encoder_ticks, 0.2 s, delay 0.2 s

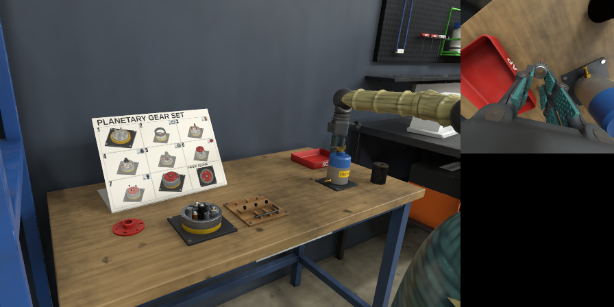R joints 126 54 39 57 -63 -85 -49, 821 -736 80, 1 -1 -100, -66 75 -2, 22. Torso joints 469. Base. Camera 66 376 473, 77 -56 -31, -58 -81 3
3484,2666,2496,2693,1330,1085,1492,22,469,0,0,2048

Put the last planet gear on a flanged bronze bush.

3542,2640,2518,2719,1300,1088,1482,0,470,0,0,2048
